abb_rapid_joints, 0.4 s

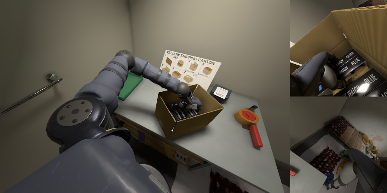R joints 99 51 -88 85 -114 103 -86, 597 -378 1061, -6 14 -99, 40 -90 -15, 90, tips 15 -6 124, 21 99 125, 4 99 125, -13 99 122, -28 100 105. L joints 88 44 -110 104 57 -37 49, 551 117 859, -3 -8 -100, -86 51 -2, 54, tips 15 -8 124, 21 -78 125, 4 -76 125, -13 -75 122, -28 -74 109. Torso joints 678. Base. Head 48 48. Camera 102 59 1388, 45 50 -74, 74 -67 0
T_ROB_R: MoveAbsJ [99.0,51.4,-87.7,84.8,-113.9,103.3,-85.7], vmax, fine, tool0;
T_ROB_R: g_MoveTo 90.3;
T_ROB_R: Set_thumb [14.9,-6.2,124.2];
T_ROB_R: Set_index [20.6,99.3,125.2];
T_ROB_R: Set_middle [4.1,99.0,125.0];
T_ROB_R: Set_ring [-12.5,99.5,121.6];
T_ROB_R: Set_little [-28.0,99.7,104.9];
T_ROB_L: MoveAbsJ [87.7,44.4,-110.0,104.3,57.0,-37.0,48.6], vmax, fine, tool0;
T_ROB_L: g_MoveTo 53.8;
T_ROB_L: Set_thumb [15.0,-8.1,124.1];
T_ROB_L: Set_index [20.9,-77.9,125.2];
T_ROB_L: Set_middle [3.6,-75.8,125.4];
T_ROB_L: Set_ring [-12.8,-74.6,121.9];
T_ROB_L: Set_little [-27.7,-73.5,109.1];
Set_torso [678.1];
Set_base [0.0,0.0,0.0];
Set_head [48.0,47.9];

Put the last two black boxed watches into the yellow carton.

T_ROB_R: MoveAbsJ [99.0,51.2,-87.7,84.4,-113.9,103.2,-85.8], vmax, fine, tool0;
T_ROB_R: Set_thumb [15.5,-5.2,124.1];
T_ROB_R: Set_middle [4.1,99.2,125.0];
T_ROB_R: Set_ring [-12.5,99.6,121.6];
T_ROB_R: Set_little [-28.0,99.7,105.0];
T_ROB_L: MoveAbsJ [87.6,43.8,-110.2,103.3,58.0,-37.1,48.0], vmax, fine, tool0;
T_ROB_L: g_MoveTo 55.5;
T_ROB_L: Set_thumb [15.1,-6.0,124.2];
T_ROB_L: Set_index [20.9,-80.0,125.2];
T_ROB_L: Set_middle [3.9,-77.1,125.3];
T_ROB_L: Set_ring [-12.8,-76.7,122.0];
T_ROB_L: Set_little [-27.7,-75.5,109.1];
Set_base [0.0,-0.3,0.0];
